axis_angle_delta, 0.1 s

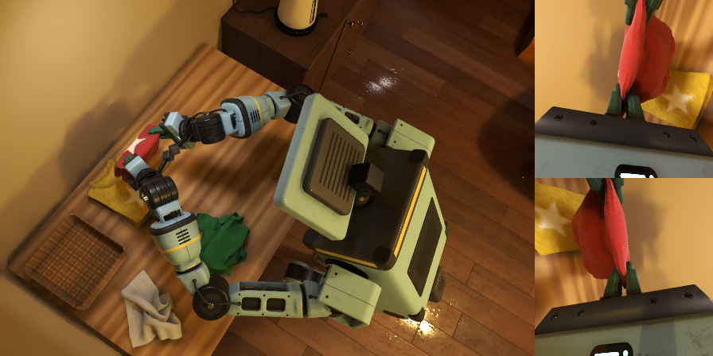R 755 53 254, 82 18 -55, 56 0 83, 8. L 770 162 252, 76 -36 -55, -55 11 -83, 8. Base. Camera 305 499 1412, 7 -37 -92, -90 -42 10

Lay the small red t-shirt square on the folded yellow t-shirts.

right position: -0.1 0.0 0.0; gripper: 0.4
left position: 0.0 0.0 0.0; rotation: 0.55 0.72 0.43 0.1; gripper: 0.6
base: 4.8 0.7 1.2
